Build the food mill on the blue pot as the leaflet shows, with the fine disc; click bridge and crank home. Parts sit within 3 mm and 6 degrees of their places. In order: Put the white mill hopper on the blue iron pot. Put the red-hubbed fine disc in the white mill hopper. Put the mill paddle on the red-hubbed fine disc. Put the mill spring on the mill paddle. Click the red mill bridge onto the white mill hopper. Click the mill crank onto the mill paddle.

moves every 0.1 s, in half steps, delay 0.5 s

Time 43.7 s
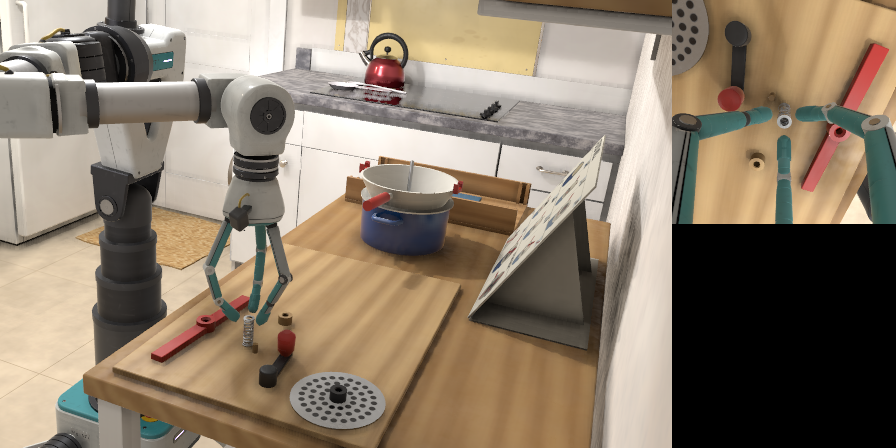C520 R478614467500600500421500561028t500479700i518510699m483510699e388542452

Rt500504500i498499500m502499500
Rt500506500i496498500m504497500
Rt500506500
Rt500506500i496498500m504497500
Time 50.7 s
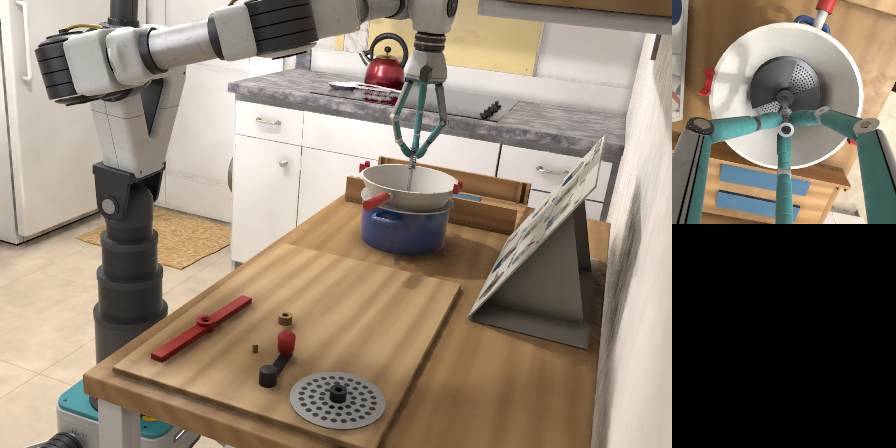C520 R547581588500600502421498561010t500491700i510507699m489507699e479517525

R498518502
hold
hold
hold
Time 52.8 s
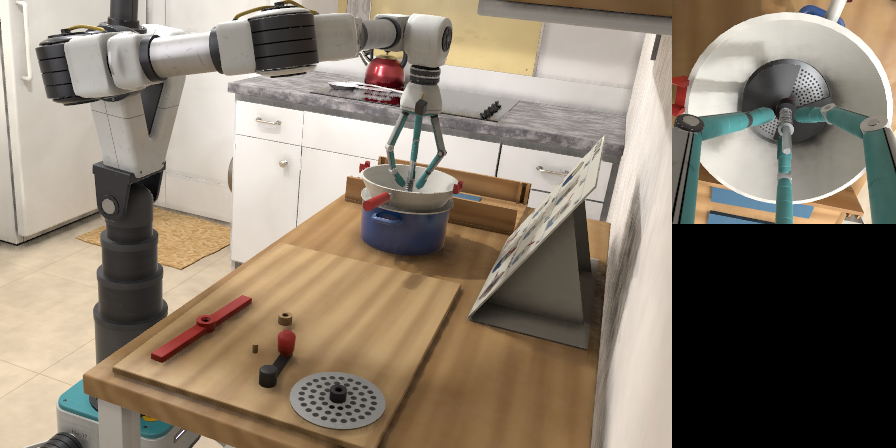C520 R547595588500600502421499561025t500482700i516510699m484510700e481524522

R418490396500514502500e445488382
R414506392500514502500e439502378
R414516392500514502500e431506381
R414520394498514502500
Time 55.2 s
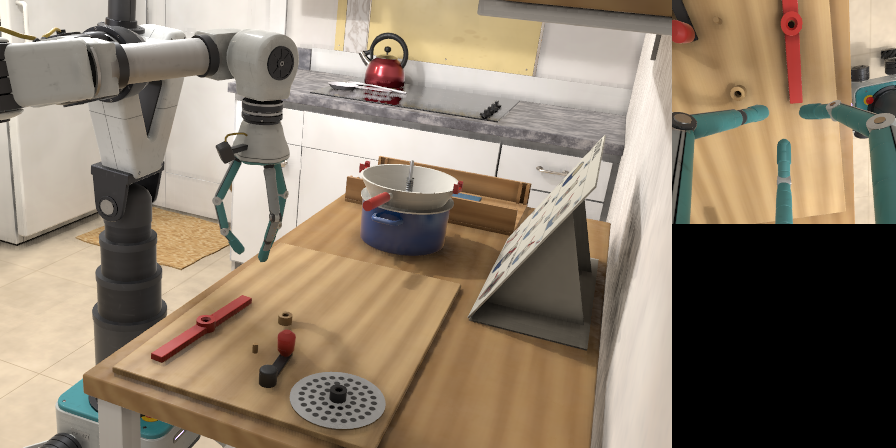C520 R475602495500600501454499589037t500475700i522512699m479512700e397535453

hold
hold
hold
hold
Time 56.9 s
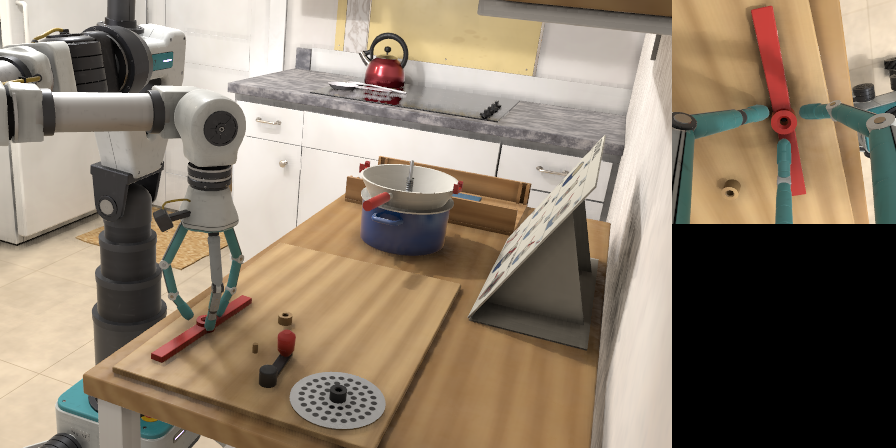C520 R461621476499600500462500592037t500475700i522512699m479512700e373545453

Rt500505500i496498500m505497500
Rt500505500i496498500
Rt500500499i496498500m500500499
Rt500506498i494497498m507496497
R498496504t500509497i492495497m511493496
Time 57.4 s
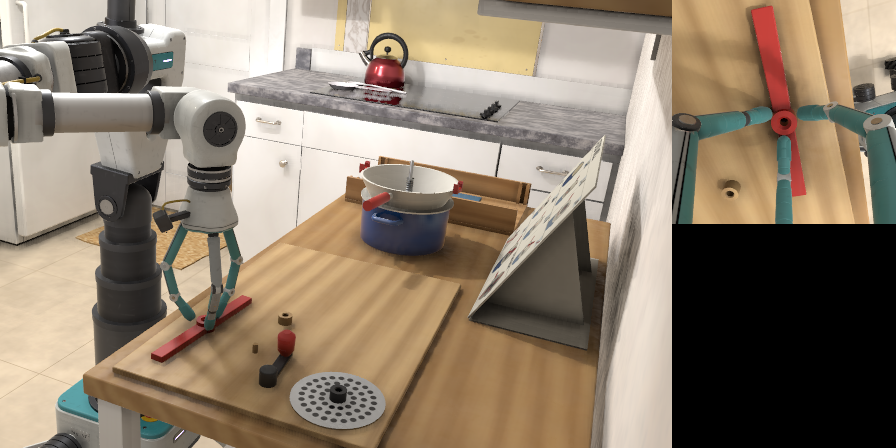C520 R461621476500600500462500592028t500480700i519511699m483510700e373545453

R498486504
R498472504
R500454502t500505498i493496497m508495497
R500442502t500507498i491495497m510494496
R500442502t500508498i490495497m511493496
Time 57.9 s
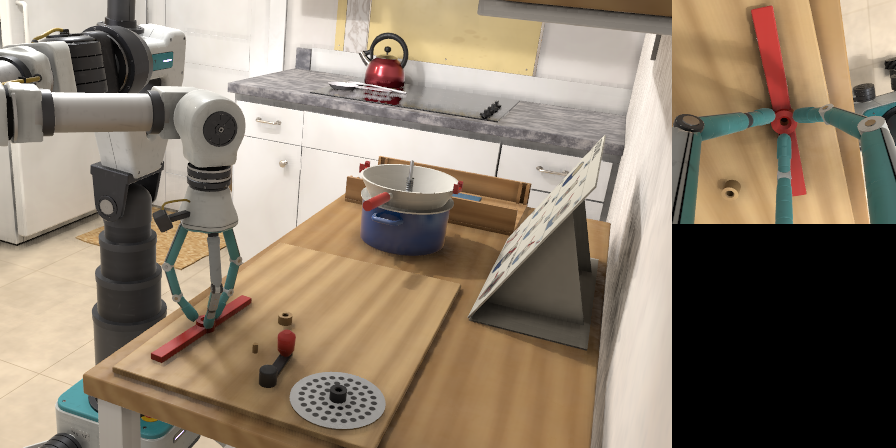C520 R461621476500600500462500593021t500483699i515509699m485509699e373545453

R498450502t500509497i489494496m512493495
R498466504t500510497i487493495m514492495
Rt500511496i486492494m515491494
Rt500512496i484491494m516490493
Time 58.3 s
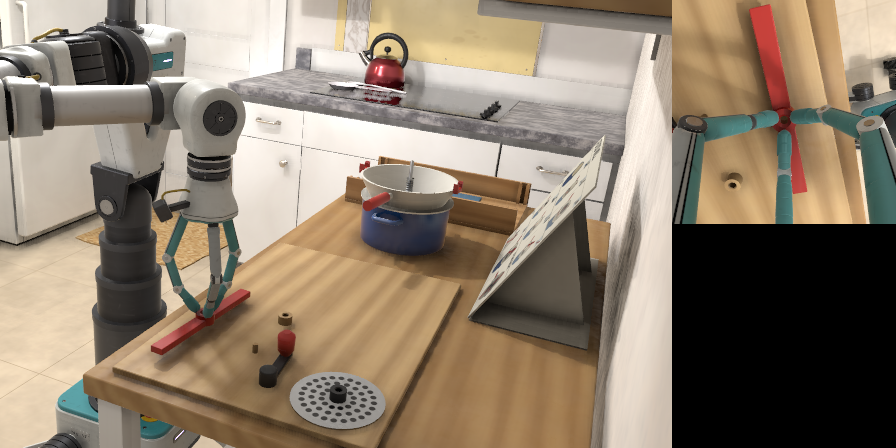C520 R461616476500600500462500593015t500487698i513507698m489507699e373544453

Rt500513495i483490493m518489492
Rt500514495i482490492m519488492
R500494504500498500500t500515494i480489491m520487491
R509482513500492500500t500516494i479488491m522487490
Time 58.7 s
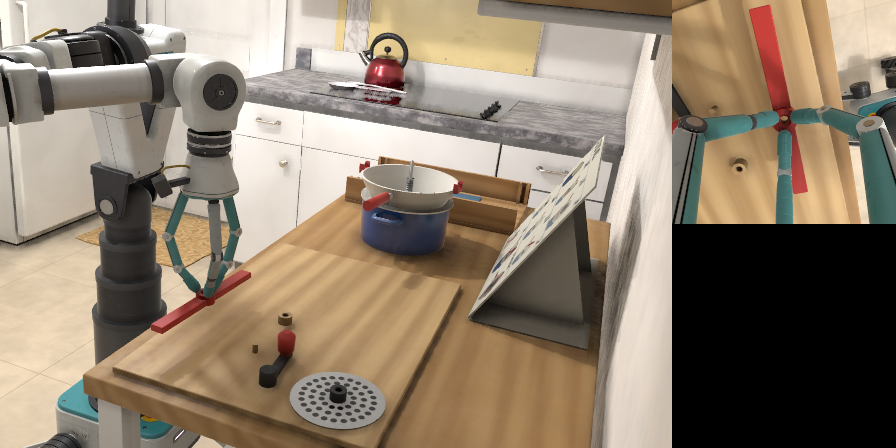C520 R461609476500600500462500593015t500487698i513507699m489507699e373543453

R520468529500484500500
R538454555500474500500
R556446578500468500500
R569444595500464500500
R574446601500462500500
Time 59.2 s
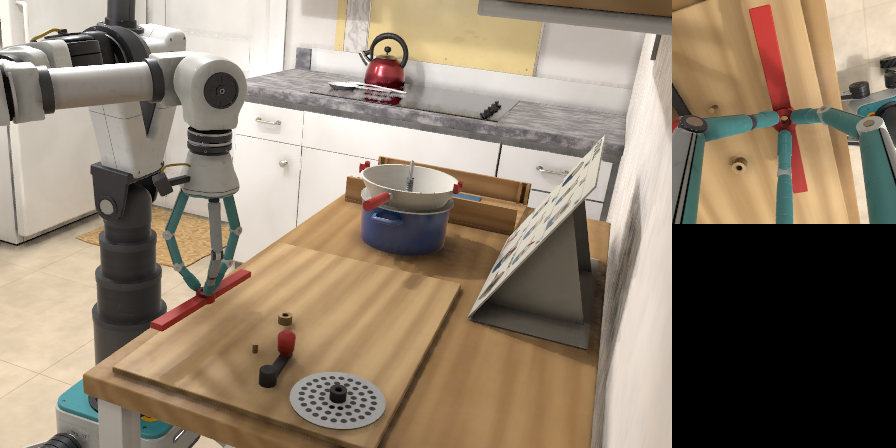C520 R461608476500600500462500592014t500487698i513507699m489507699e373543453

R574446605500460500500e611442512
R574446605500458500500e614438520
R576446605500458500500e610438526
R574448605500460500500e613450534
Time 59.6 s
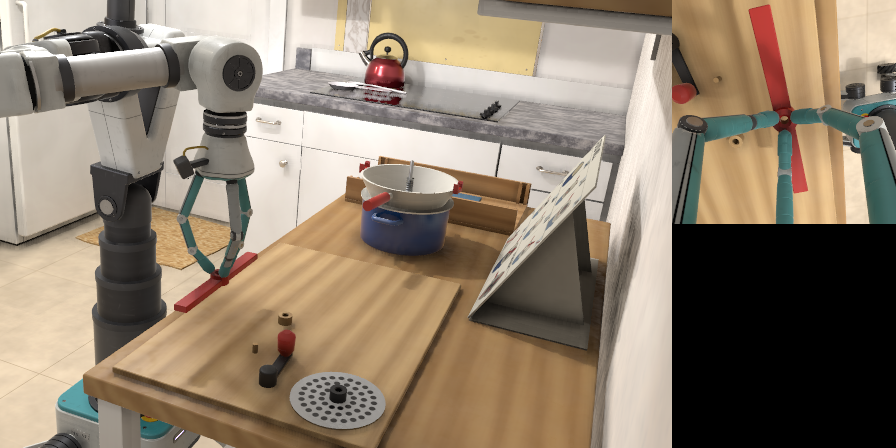C520 R467602484500600500450500587014t500487698i513507699m489508699e382540452

R576448605502460500500
R576450605502460500500
R576456607502460498500
R576462609500460498500e607472560
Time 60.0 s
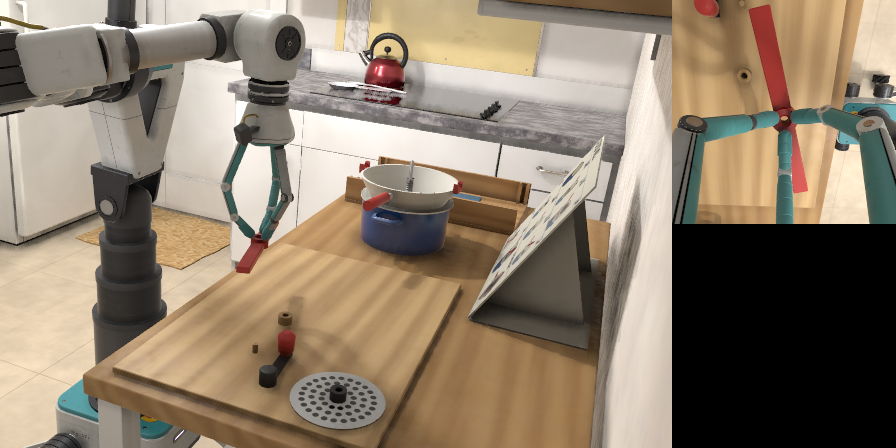C520 R480593501499600500431500573014t500487698i513507699m489508699e403530454

R578468609500458498500e603474567
R580470608500458500500e602476575
R580474610502458500500e598480581
R578474611502460500500
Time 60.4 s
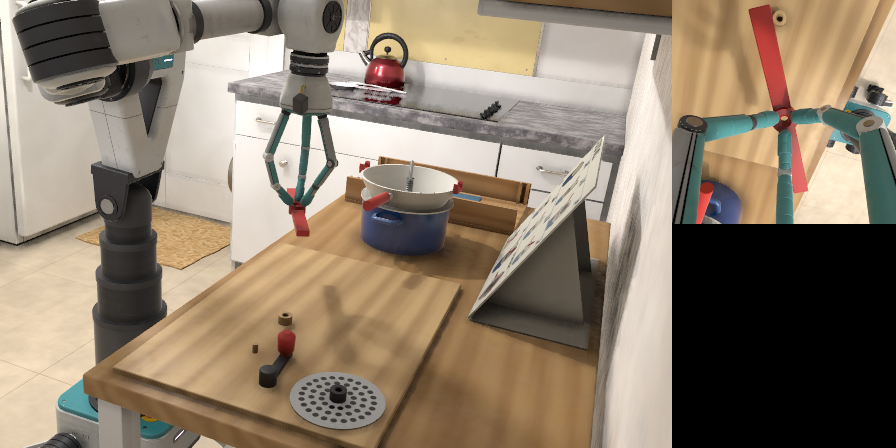C520 R493585518499600500416499554014t500487698i513507699m489508699e424522461

R578474611500460498500
R578476611500460498500
R580480610500460498500e580498600
R580486610502460498500e576500607
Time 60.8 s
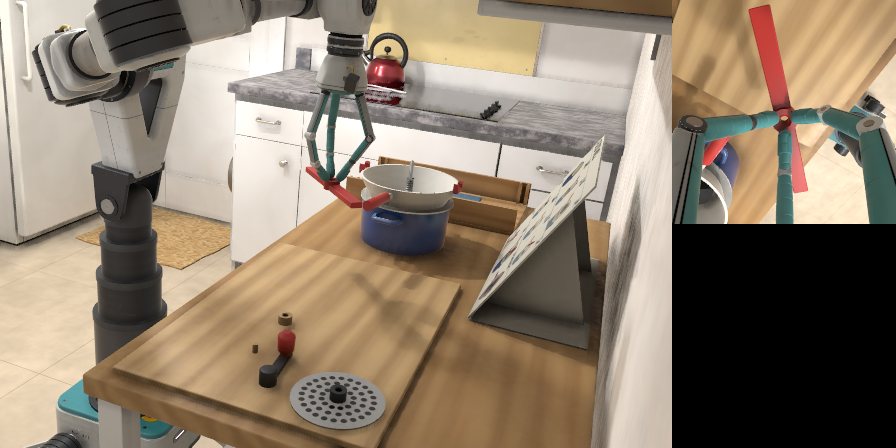C520 R507579536499600499405499532014t500487698i513507699m489508699e443517473

R580490610502460498500e570504611
R578496611500460498500t500518493i477487489m524485489e565508618
R578500609500462498500t500520492i474485488m527483487e559514622
R572504603500464498500t500523490i470483485m530482484e549516619
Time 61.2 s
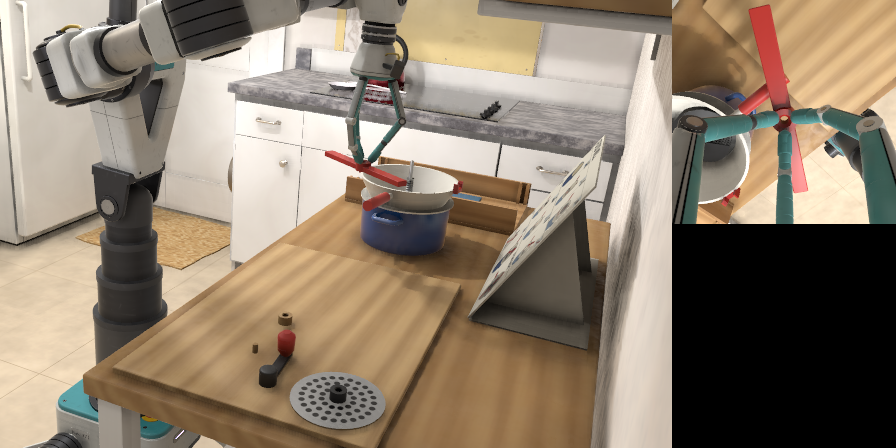C520 R521575555499600499400499508014t500487698i513507699m489508699e460514490

R554514578500472498500t500524490i469482484m532481483e535516592
R534522550500480498500e520518555
R514518521
R505508508t500517494i478487490m523485489
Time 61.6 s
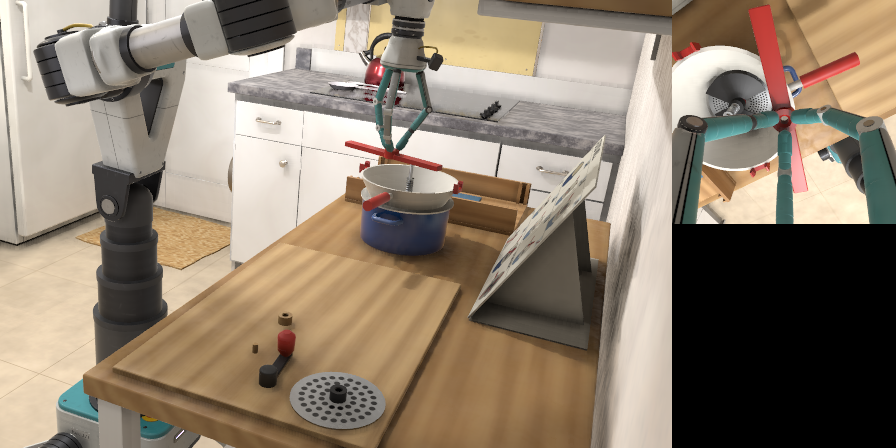C520 R535573574498600500401498484014t500487698i513507699m489508699e473514509

Rt500516494m522486490
hold
hold
R498504504500502502500
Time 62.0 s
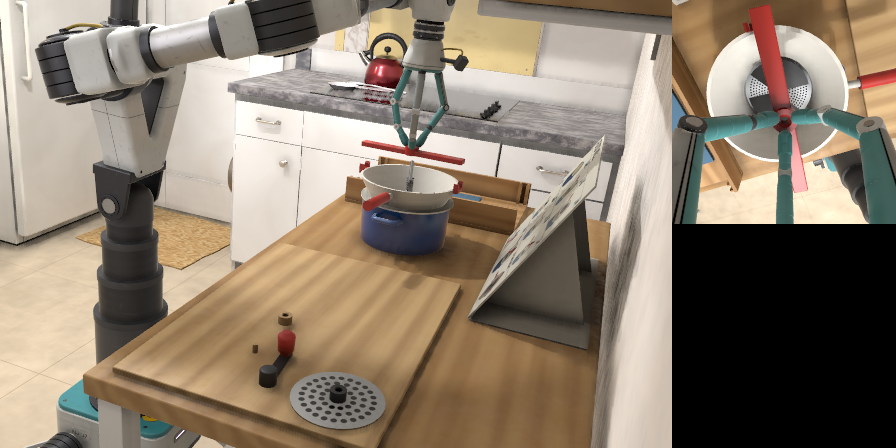C520 R546576588498600499406498466014t500488698i513507699m489508699e480517527

R498510504498502504500
R500516506
R500520504498500504500
R498530504
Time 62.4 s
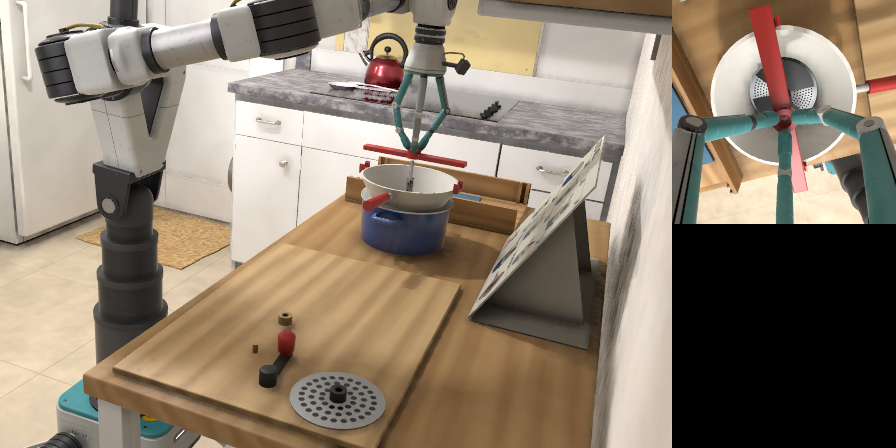C520 R546577589499600499406499465014t500488698i513507699m489508699e480518528

R496540502
R496542502
R496536502
R498528502
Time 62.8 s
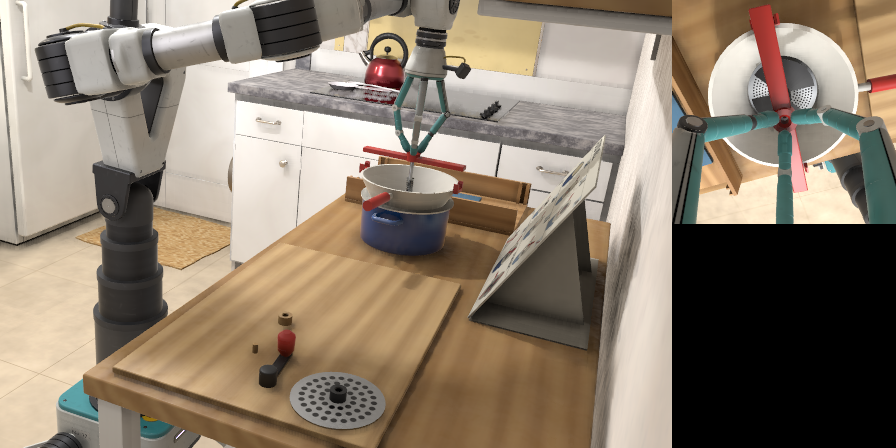C520 R547579589497600499406497465014t500488698i513507699m489508699e481518529

R498522504
R498522504
R498528504t500519493i475486489m525484488
R500528502t500521491i472484486m529482485
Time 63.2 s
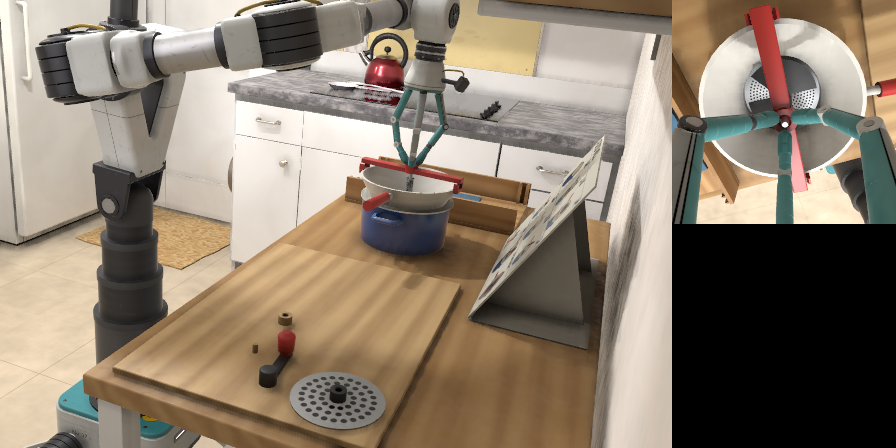C520 R546586589496600499406496465014t500488698i513507699m489508699e482522528

Rt500524490i469482484m532480483
R500518502e500504498
R498508502
R498500502
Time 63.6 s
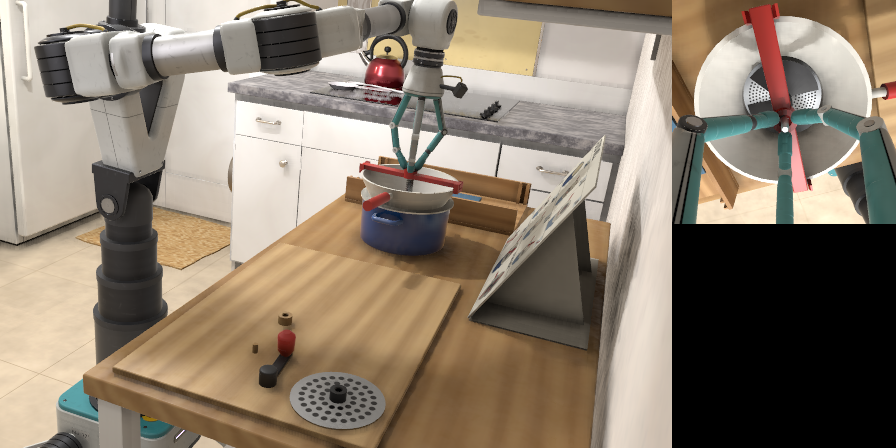C520 R546588589497600499406497465015t500488698i513508698m489508699e482524528

R496494502
R496492502
hold
Rt500517494i478487490m523485489
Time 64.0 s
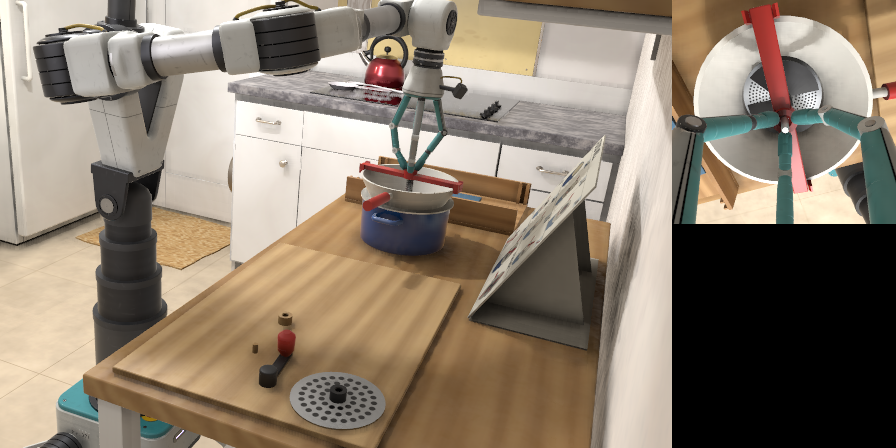C520 R546588589497600499406497465015t500488697i513508698m489508698e482524528

Rt500519493i475486489m525484488
Rt500521492i472484487m528482486
Rt500524490i469482484m532480483
R498496504
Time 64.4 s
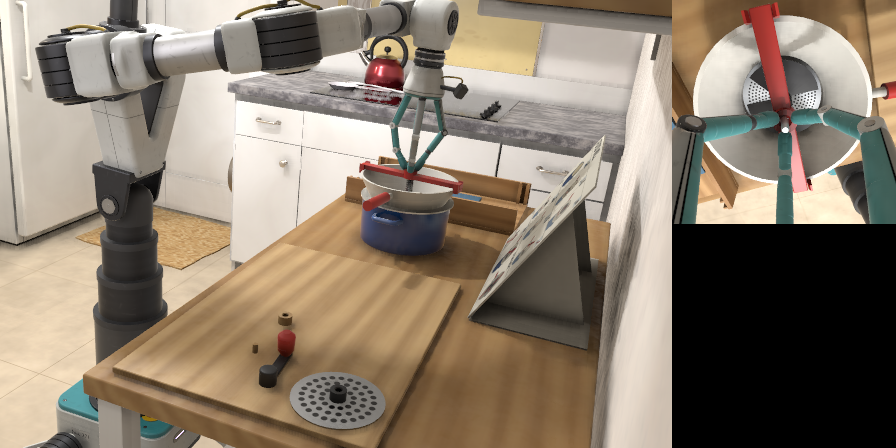C520 R546588589496600499406496465015t500488697i513508698m489508698e482524528

R498498504m531481484
R498500502t500516494i477487490m523486489
R498498502t500502499i493496497m506495497
Rt500492502i505503501m494502501
Rt500490502i507504501m492504501
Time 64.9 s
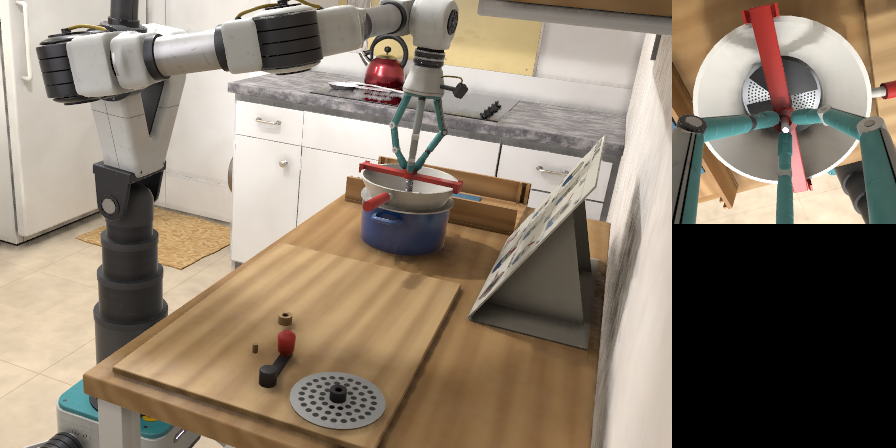C520 R546588589496600499406496465015t500488697i513508698m489508699e482523527

Rt500489502i508505501m491505501
Rt500495501i504502501m495502501
Rt500499500m499500500
R498496502t500502500i499499500
R498478502
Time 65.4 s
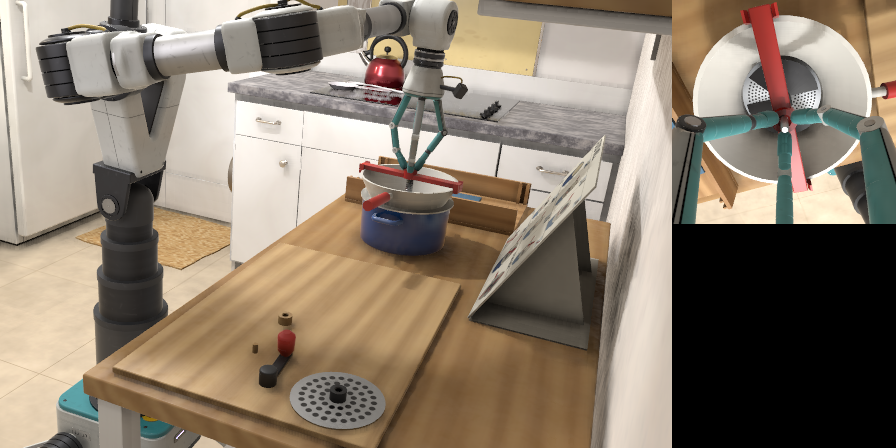C520 R546588589496600499406496465015t500487698i513507698m488507698e482523527

R498456502t500499500i501501500m499501500
R496442494500506500500
R489444483498512500500e487468491
R476460450498522500500e481476453
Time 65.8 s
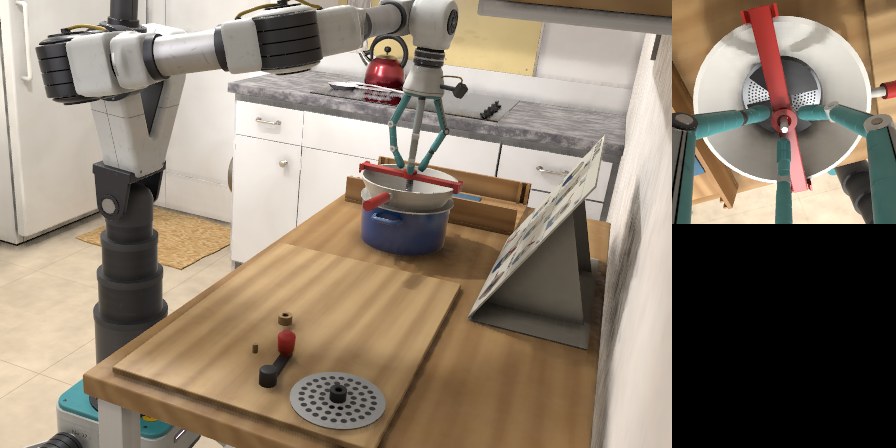C520 R546588589496600499406496465033t500477700i520511700m480511700e482523527

R464478416498528498500e470484414
R454496391500536498500e457492385
R449506377500542498500e451498379
R447514374500546500500e441504378
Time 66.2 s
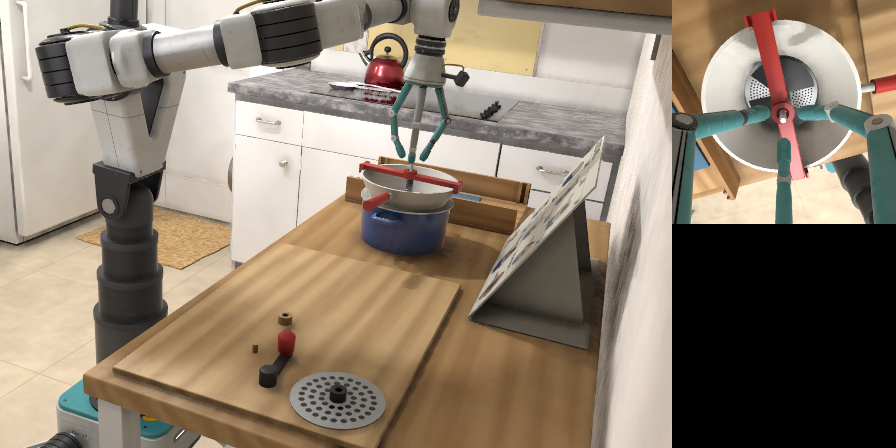C520 R546581589496600499406496467034t500476700i520512700m480512700e481521528

R445518372498548500500e437510384
R445520374498548500500e432510391
R445522376498548500500e424512395
R447522376498546500500e425512405
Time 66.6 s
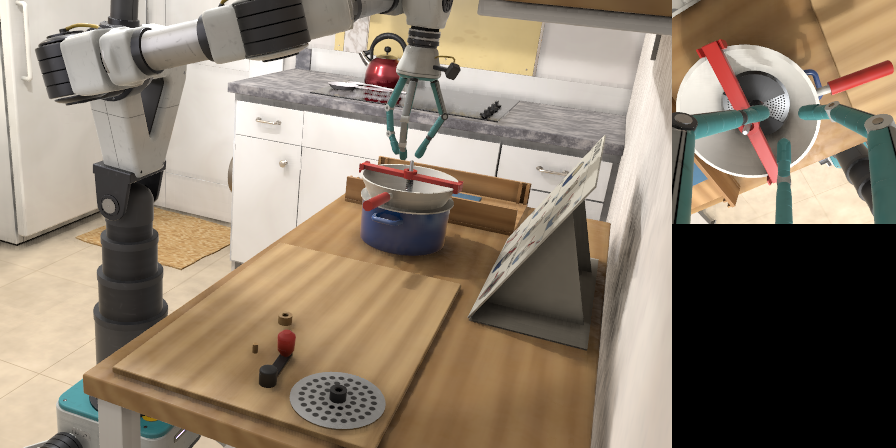C520 R540578574497600499401497484035t500476700i520512700m479512700e476517516

R447522376498546500500e417516408
R447522376498546500500e414516414
R447526376500548500500
R447526376500548500500
